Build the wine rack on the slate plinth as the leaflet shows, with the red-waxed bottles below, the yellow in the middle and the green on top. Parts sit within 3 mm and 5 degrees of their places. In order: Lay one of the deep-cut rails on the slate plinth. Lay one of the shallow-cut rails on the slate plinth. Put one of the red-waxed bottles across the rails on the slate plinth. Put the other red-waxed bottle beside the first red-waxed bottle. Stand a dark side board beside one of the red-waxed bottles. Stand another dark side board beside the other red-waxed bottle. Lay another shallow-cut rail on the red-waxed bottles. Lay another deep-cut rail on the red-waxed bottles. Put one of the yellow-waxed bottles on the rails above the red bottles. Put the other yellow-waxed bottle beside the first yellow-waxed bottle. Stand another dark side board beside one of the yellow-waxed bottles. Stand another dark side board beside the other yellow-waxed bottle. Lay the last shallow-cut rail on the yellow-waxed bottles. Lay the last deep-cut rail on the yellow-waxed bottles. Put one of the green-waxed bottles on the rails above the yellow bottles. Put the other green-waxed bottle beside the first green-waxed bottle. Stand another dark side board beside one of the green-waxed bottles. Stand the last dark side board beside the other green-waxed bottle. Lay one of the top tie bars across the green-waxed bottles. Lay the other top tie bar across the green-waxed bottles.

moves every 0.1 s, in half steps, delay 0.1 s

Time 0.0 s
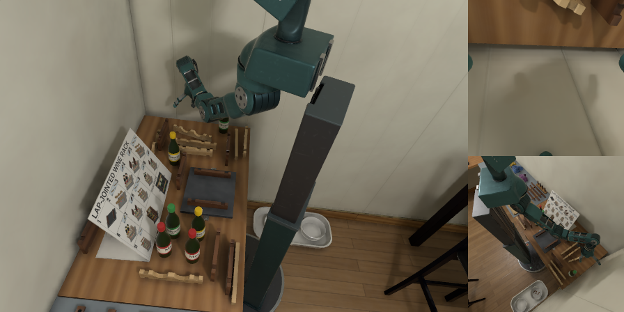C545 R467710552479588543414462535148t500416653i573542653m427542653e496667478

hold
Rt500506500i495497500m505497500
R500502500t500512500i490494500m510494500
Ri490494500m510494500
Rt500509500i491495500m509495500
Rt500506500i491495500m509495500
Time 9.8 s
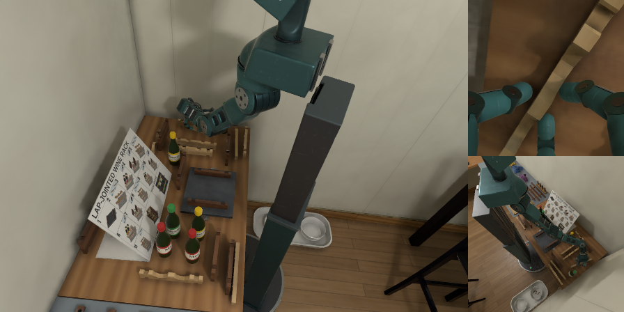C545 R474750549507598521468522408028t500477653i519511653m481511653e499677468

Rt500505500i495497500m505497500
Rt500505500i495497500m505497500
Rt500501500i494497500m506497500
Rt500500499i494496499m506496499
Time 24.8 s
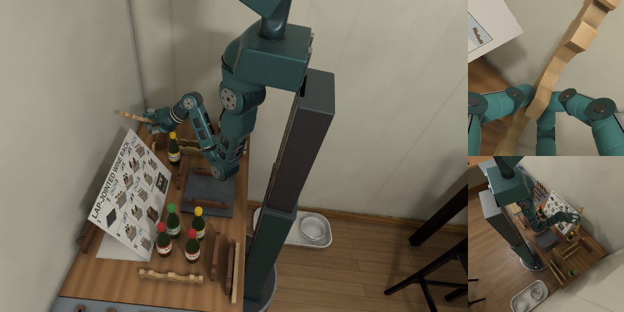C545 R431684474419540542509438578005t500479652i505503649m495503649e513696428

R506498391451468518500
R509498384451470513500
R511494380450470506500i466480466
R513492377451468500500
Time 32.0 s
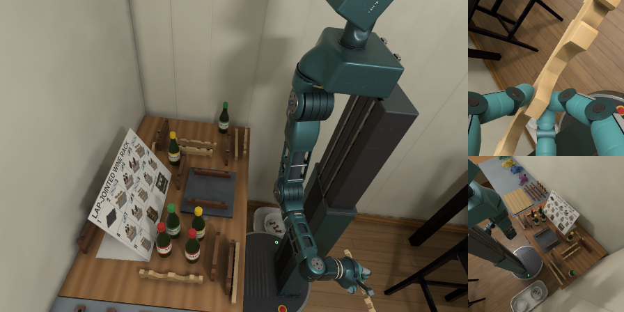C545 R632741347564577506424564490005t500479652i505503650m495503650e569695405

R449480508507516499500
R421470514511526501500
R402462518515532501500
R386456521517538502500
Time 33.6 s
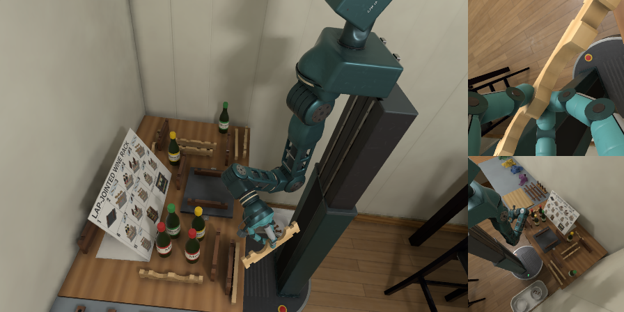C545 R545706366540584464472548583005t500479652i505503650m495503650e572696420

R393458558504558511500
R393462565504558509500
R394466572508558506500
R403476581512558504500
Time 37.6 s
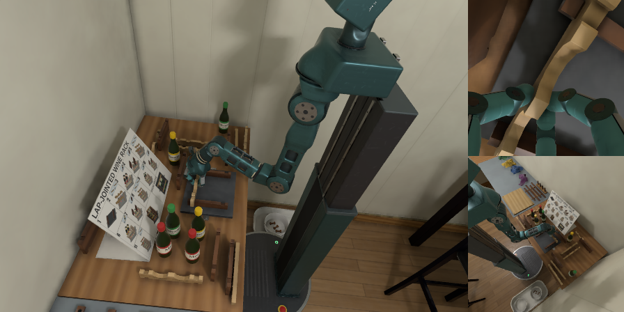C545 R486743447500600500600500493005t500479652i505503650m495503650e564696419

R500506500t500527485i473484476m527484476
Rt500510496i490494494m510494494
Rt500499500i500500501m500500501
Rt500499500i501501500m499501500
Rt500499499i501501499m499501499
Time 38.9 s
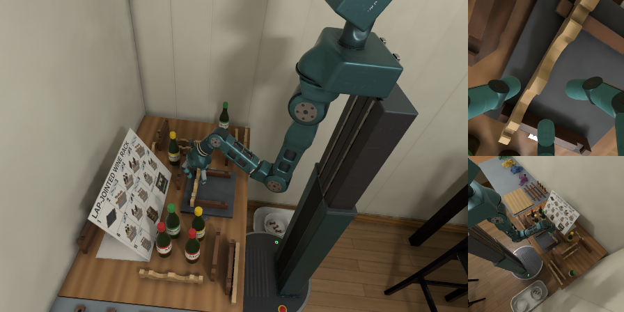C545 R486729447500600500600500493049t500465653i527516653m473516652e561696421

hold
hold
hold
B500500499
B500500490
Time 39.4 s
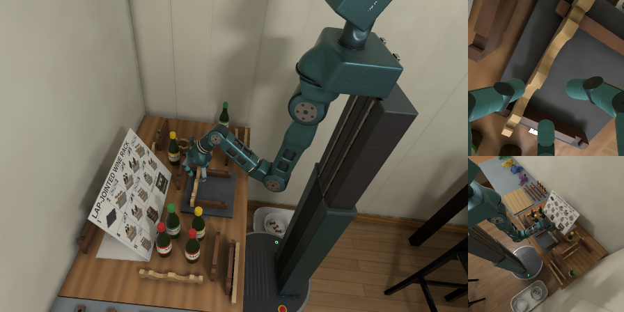C545 R487728447500600500600500493047t500468653i527516653m473516652e560696421

B500500473
B500500454
R501500503 B500500442
R501500503500502500500 B500500437
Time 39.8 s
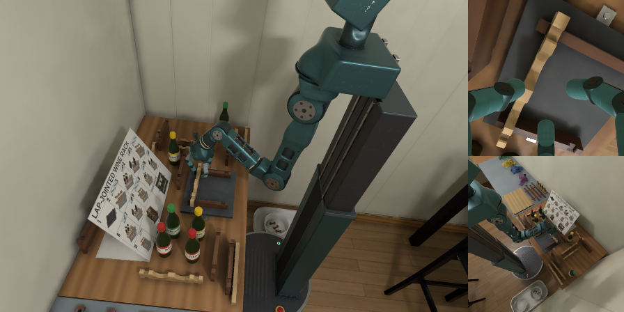C545 R490728458500600500598500481047t500468653i527516653m473516652e561696424

R501500503 B500500441
B500500451
B500500468
R499500497
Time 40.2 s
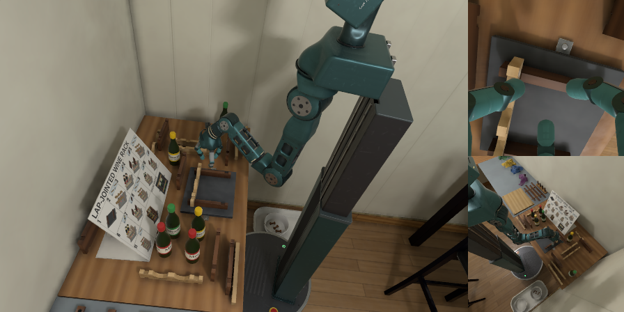C545 R497728472500600500594500466047t500468653i527516653m473516652e562696427

R497500496500498500500
hold
hold
hold
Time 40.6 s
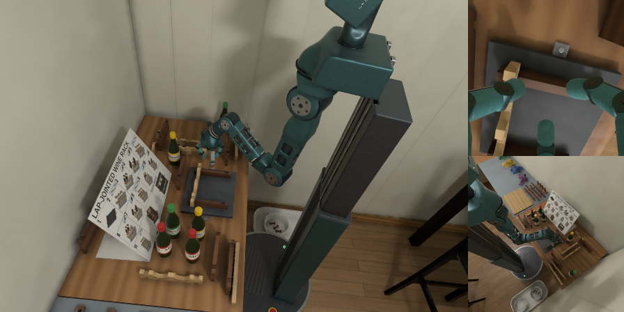C545 R497728471500600500594500467047t500468653i527516653m473516652e562696427

hold
R498500504504490497500
R496500507508480493500
R492500512514468489500
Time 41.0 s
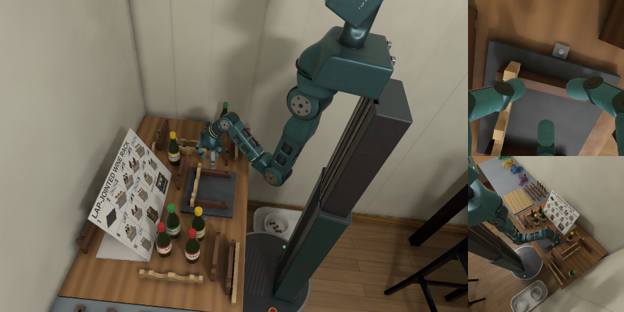C545 R497729472502600503596498474047t500468653i527516653m473516652e561696428

R488500514519460485500
R489502517520452483500
R489500517520450483500
R491500518520448483500
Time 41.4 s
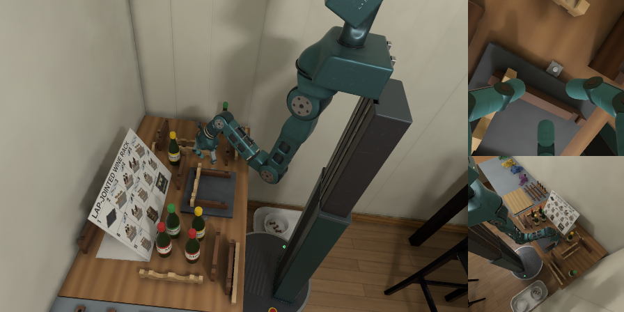C545 R495729476510598519599489505047t500468653i527516653m473516652e557695430

R490500520521448481500
R490502520521448481500
R490502520520448483500
R490502520520448483500
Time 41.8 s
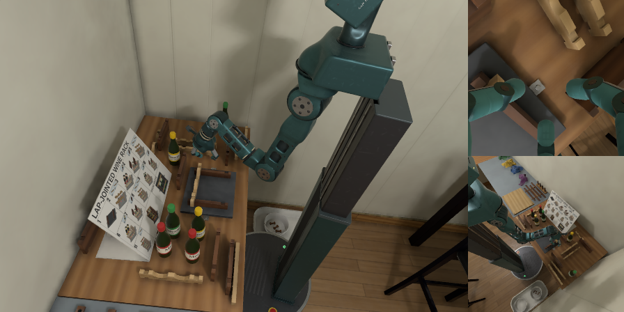C545 R493729480512592538588473539047t500468653i527516653m473516652e553695432

R490500520520448483500
R491500518518446482500
R491502518518446482500
R492502521518446482500
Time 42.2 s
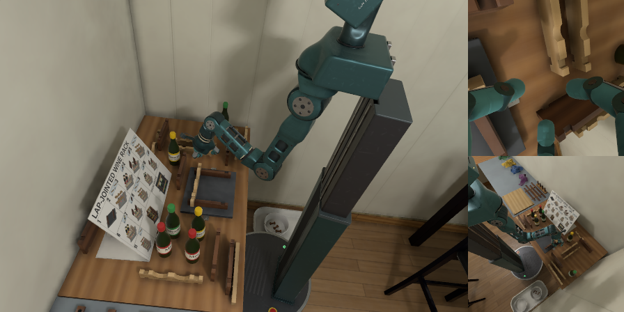C545 R490729485504583555559454566047t500468653i527516653m473516652e552694433

R492502521518448482500
R492502521516448481500
R491502518516446481500
R493502519513446482500
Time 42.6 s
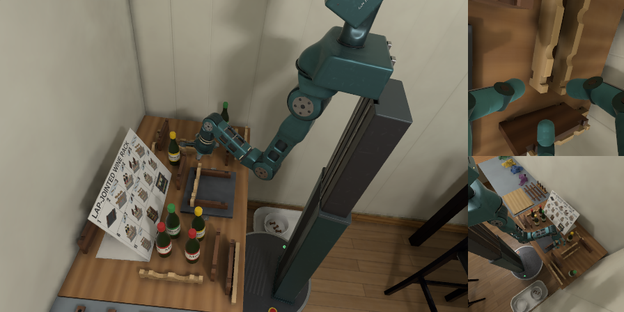C545 R489729489493577563529441575047t500468653i527516653m473516652e551694433

R493502519513446482500
R492502521513446482500
R491504518513444479500
R491504518513446479500
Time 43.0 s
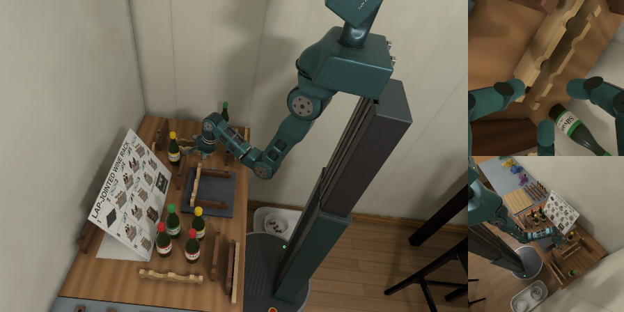C545 R487730493477573565490432573047t500468653i527516653m473516652e551694434

R493502519512446481500
R493502519512446481500
R493502519510446480500
R493500519508446479500
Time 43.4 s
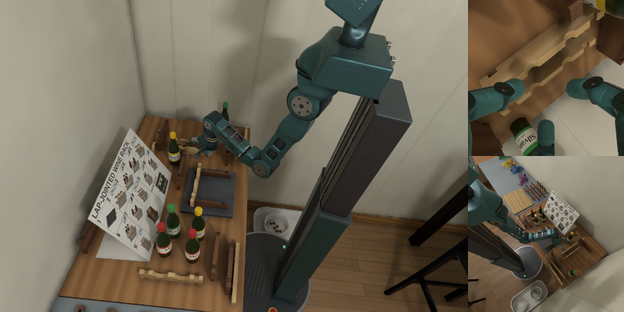C545 R485730497463572559454431556047t500468653i527516653m473516652e550693436

R492500521508444479500
R491502518508444479500
R491500518508446479500
R493498519509446478500
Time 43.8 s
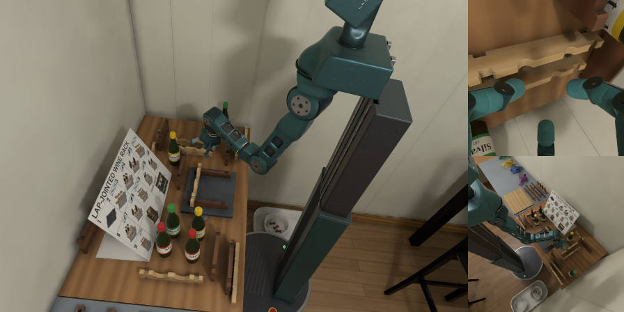C545 R483730501453575546427437528047t500468653i527516653m473516652e547692439

R493498519509446478500
R493500519507446477500
R491500518505446476500
R490498520505446478500
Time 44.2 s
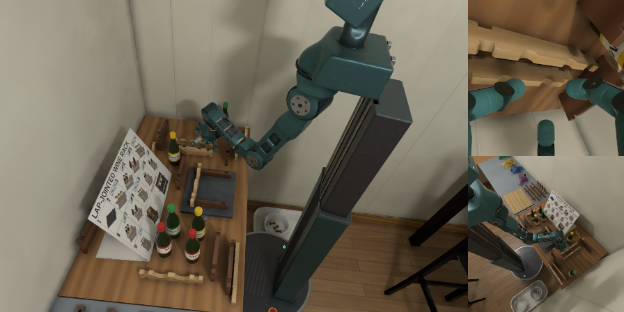C545 R481730504451582531413450493047t500468653i527516653m473516652e543690444

R491498518506446479500
R493500519507446477500
R494500517505446476500
R491498518505446476500
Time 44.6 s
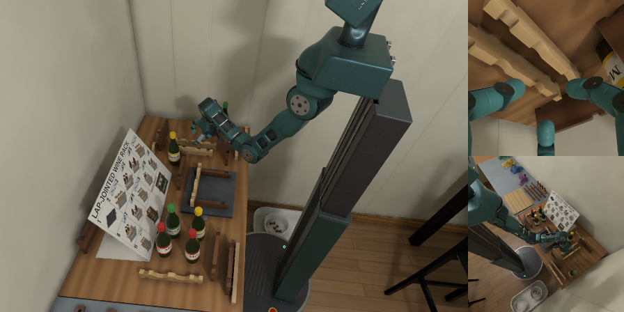C545 R480730508456588515416466458047t500468653i527516653m473516652e538687449

R492498516505446476500
R492500516505448476500
R492502516505448476500
R490502515505446476500
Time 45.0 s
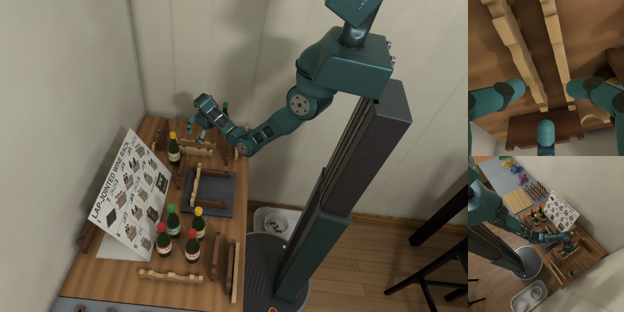C545 R478731511469595504434481427047t500468653i527516653m473516652e533683453

R490504515505446476500
R492506516507448477500
R493508514507448477500
R493512514505450476500
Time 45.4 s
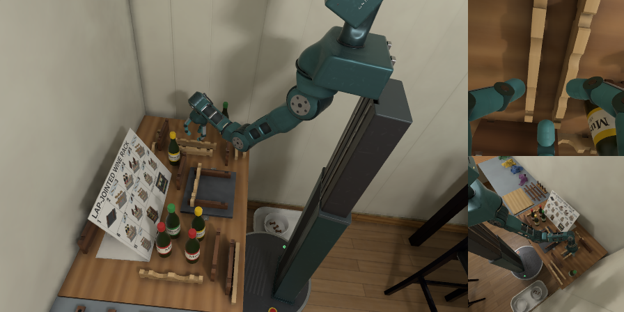C545 R477732514486599499465494406047t500468653i527516653m473516652e529680456

R492516512505456478500
R494522508505466482500
R496524504504474488500
R499518502503486495500
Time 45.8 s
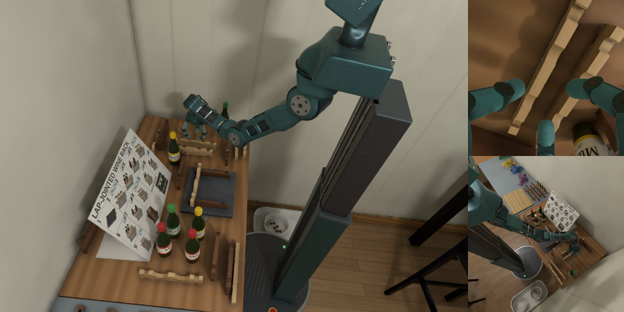C545 R476737516500600500492500400047t500468653i527516653m473516652e526677457

hold
hold
hold
R502518501t500503500i497498500m502499500
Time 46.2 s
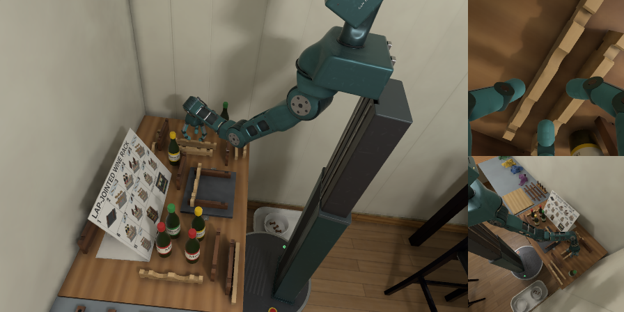C545 R476737516500600500493500400047t500468653i527516653m473516652e526678457

R502536501t500505500i495497500m504498500
R500548500t500505500
R499546502t500505500i495497500m504498500
R500538500t500505500i495497500m504498500
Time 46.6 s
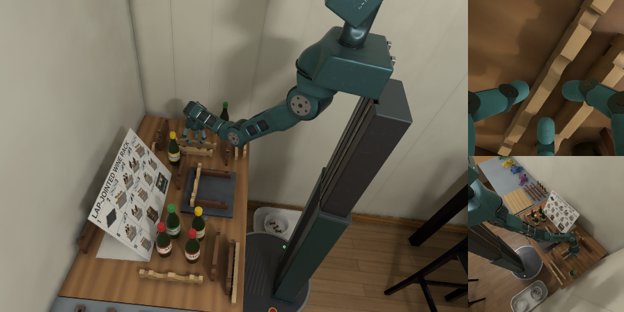C545 R476746517500600500493500400037t500473653i522513653m476514652e525677458

R500524500t500505500i495497500m504498500
R500512500t500505500i495497500m504498500
Rt500505500i495497500m504498500
R500500500t500505500i495497500m504498500
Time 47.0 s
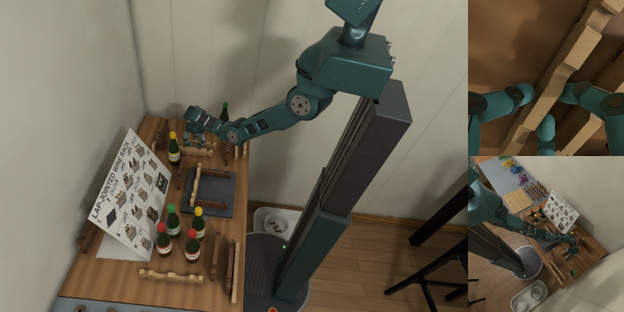C545 R476749517500600500493500400024t500480653i516509653m481511652e524676458

Rt500505500i495497500m504498500
Rt500500499i499500499m504498500
Rt500500499i500500499m504497500
Rm505497500
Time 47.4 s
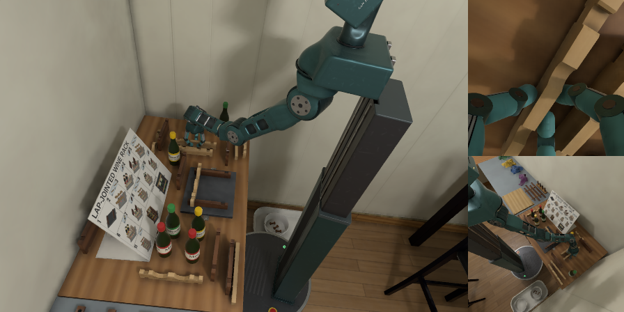C545 R476749517500600500493500400021t500480653i515509653m484509653e524676458

Rm505497500
Rm505497500
Rm506497499
Ri499500500m503498499
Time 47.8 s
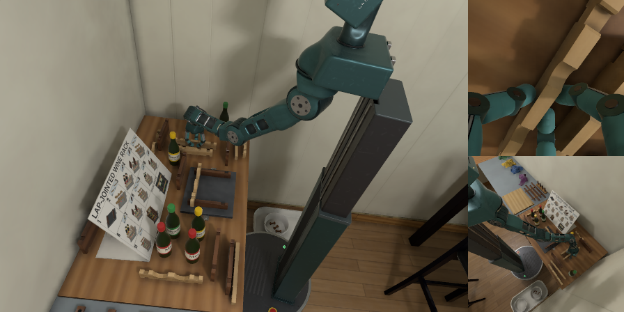C545 R476749517500600500493500400018t500480653i515509652m487507654e524676458

Rt500514494i484491491m517490489
Rt500526485i470483477m530482475
Rt500534478i464479467m537478464
Rt500536476i472484475m532481469
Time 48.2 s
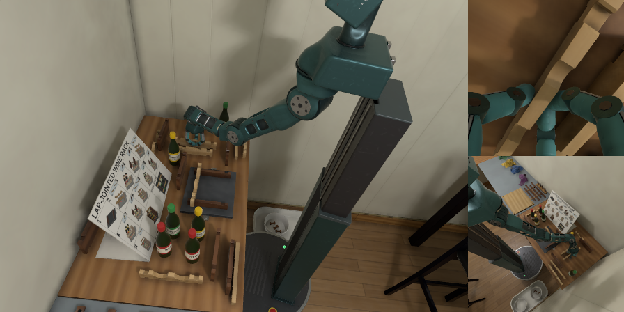C545 R476750517500600500493500400007t500479653i506504648m495503650e524676458

Ri475485478m529482471
R500498500t500535477i476485479m529482472
R500486500i476484479m528481472
R500472500499502502500i476484479m528481472
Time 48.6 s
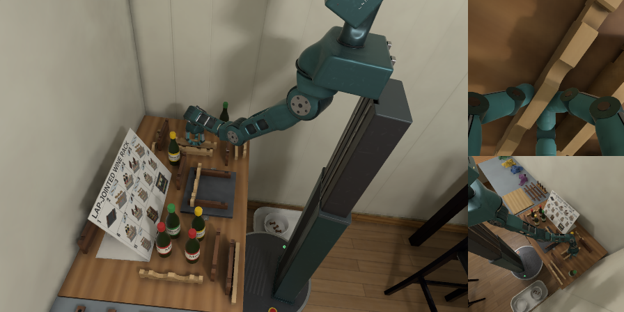C545 R476748517500600500493500400006t500479652i506503648m495503650e525676458

R503452499498504504500i477484479m528481472
R507436499497508505500i477483479m527480472
R517436497496522513500t500536476i477483479m527480472
R530448497491538522500i478482479m527479472
